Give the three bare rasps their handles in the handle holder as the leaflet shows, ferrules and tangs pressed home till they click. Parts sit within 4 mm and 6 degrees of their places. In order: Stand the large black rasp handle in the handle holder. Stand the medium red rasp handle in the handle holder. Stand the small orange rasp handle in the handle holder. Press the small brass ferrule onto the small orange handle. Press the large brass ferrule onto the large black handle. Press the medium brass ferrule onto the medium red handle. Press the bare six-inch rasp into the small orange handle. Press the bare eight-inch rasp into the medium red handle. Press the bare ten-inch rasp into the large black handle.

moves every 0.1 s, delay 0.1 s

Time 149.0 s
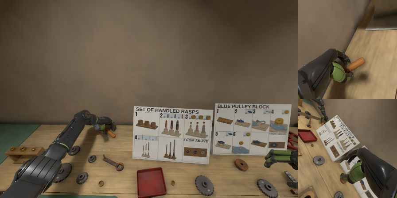C535 R606599295487597522449474582048t515516624i524578625m506579625r490541565l479539560e611613218 L430658381500600499439500421038t515479624i523426626m507426625r490460566l478461560e417599290

L500499499
Lt500494500i500505500m500506500
hold
Lt500494500i500505500m500506500
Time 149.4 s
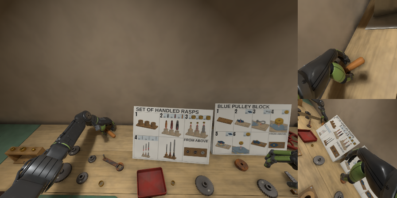C535 R606599295487597522449474582048t515516624i524578625m506579625r490541565l479539560e611613218 L431659381500600499439500421033t515478625i523428625m507429626r490460566l478461560e417599290

Lt500495500i500505500m500506500
Lt500496500i500505500m500506500
Lt500496500i500505500m500506500
Lt500496500i500505500m500506500
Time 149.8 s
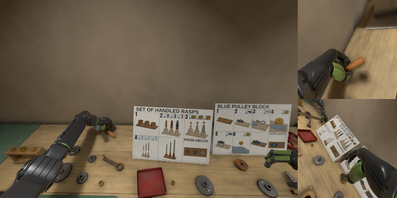C535 R606599295487597522449474582048t515516624i524578625m506579625r490541565l479539560e611613218 L431659381500600499439500421021t515472625i523435625m507437626r490460566l478461560e417599290

Lt499500500i500503500m500503500
Lt500493498i500503499m500503498r500500499l501500499
Lt501486496i499505498m499505497r500500497l501500497
Lt502481494i499507497m499507496
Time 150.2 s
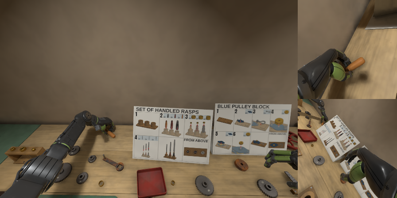C535 R606599295487597522449474582048t515516624i524578625m506579625r490541565l479539560e611613218 L431659381500600499439500421017t515470624i524437625m507439625r490460565l479461559e417599290

Lr500500497l501500497
Li499509498m500509497r500500497
Lr500500497l500500498
Lr500500497l500500498
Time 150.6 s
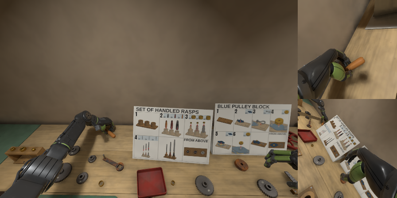C535 R606599295487597522449474582048t515516624i524578625m506579625r490541565l479539560e611613218 L431659381500600499439500421016t515469624i524437626m507439626r490460561l479461555e417599290

L499497499
L499487499m499509496r500499497l500499498
L500476498501500500500
L503467494505502502500
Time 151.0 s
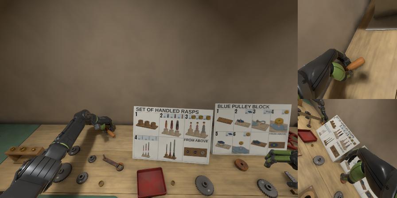C535 R606599295487597522449474582048t515516624i524578625m506579625r490541565l479539560e611613218 L431654381500600500439500421016t515469624i524437626m506439626r491459558l479460553e415599289

L507461488509504504500r499499498l500499498
L511457483512506506500
L515456479513507506500
L518456478514507506500r500498499
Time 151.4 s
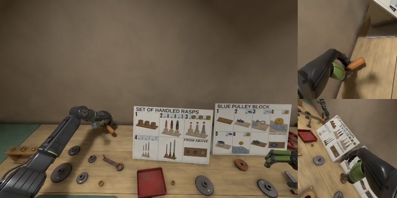C535 R606599295487597522449474582048t515516624i524578625m506579625r490541565l479539560e611613218 L435636375492598517433507426016t515469624i524437626m506439626r490459556l478459551e405603279

L519456477515507507500
L521457477514507507500
L522459477514507507500
L523460477514507507500
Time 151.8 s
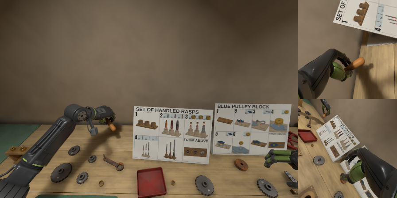C535 R606599295487597522449474582048t515516624i524578625m506579625r490541565l479539560e611613219 L446615365483589542423515438016t515469624i524437626m506439626r490457556l478459551e399603273

L524461476514507506500
L525462476515507506500
L527464477515507507500
L529465477514507507500
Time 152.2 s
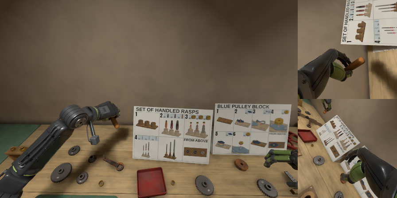C535 R606599295487597522449474582048t515516624i524578625m506579625r490541565l479539560e611613219 L457599356480576562415518450016t515469624i524437626m506439626r490457556l478459551e397602272

L532467477514507507500
L534470478514507507500
L536473479514507507500
L539477479515507507500
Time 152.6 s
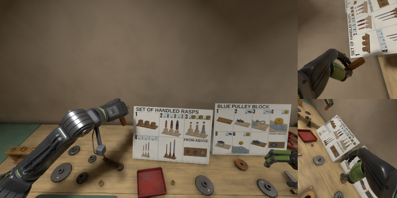C535 R606599295487597522449474582048t515516624i524578625m506579625r490541565l479539560e611613219 L473586348480558579409518463016t515469624i524437626m506439626r490457556l478459551e402602277

L542481480515507507500
L544487482514507507500
L545492484514507507500
L547498486515508507500
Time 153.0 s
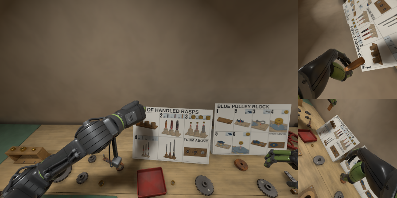C535 R605599295487597522449474582048t515516624i524578625m506579625r490541565l479539560e611613219 L493580342483537591404514477016t515469624i524437626m506439626r490457556l478459551e415605285

L547501488515508507500
L547504489515507507500
L547505489515507506500
L545502489514507506500
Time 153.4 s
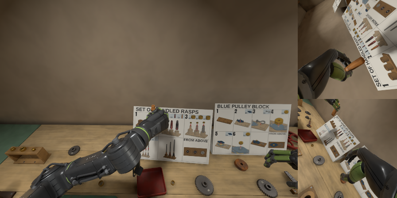C535 R605599295487597522449474582048t515516624i524578625m506579625r490541565l479539560e610613219 L512581338490517598401508488016t515469624i524437626m506439626r490457556l478459551e428609287

L540497489513506506500
L531493489510505505500
L522492491507504504500
L511494494504503502500
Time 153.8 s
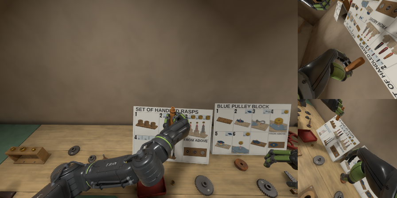C535 R605599295487597522449474582048t515516624i524578625m506579625r490541565l479539560e610613219 L528578334497500600400500497016t515469624i524437626m506439626r490457556l478459551e438609290

hold
hold
hold
hold
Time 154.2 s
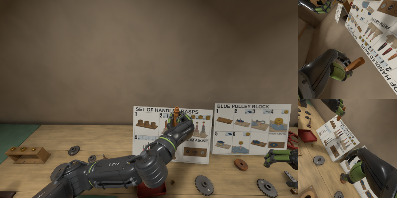C535 R605599295487597522449474582048t515516624i524578625m506579625r490541565l479539560e610613219 L528578334497500600400500497016t515469624i524437626m506439626r490457556l478459551e438609290

hold
B499498500
B494493500
Li498510496l500499500 B488487500
B482479500
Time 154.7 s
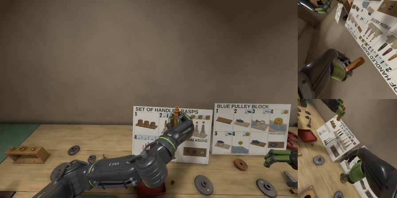C535 R606599294487597522449475582048t515516624i524578625m506579625r490541565l479539560e612613217 L529578334497500600400501497016t515469624i524437626m506439626r490457556l478459551e441609288

B477472499
B471466499
B466461499
B463456499
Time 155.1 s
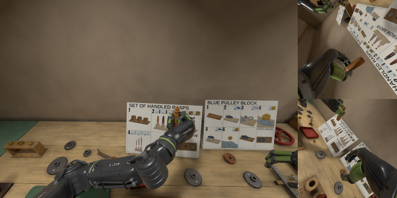C535 R606599294487597522449474582048t515516624i524578625m506579625r490541565l479539560e613613216 L529578333498500600400500498016t515470624i523438625m506440626r490457556l478458551e442609287

B460453499
B458450499
B456449499
B456448499
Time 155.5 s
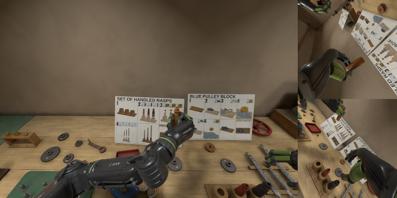C535 R605599295487597522449474582048t515516624i524578625m506579625r490541565l479539560e610613218 L528578334497500600400500497016t515470624i523438625m506440626r490457556l478458551e439609290

L498499499501500500500 B456448499
B457449499
B459452499
B463456499
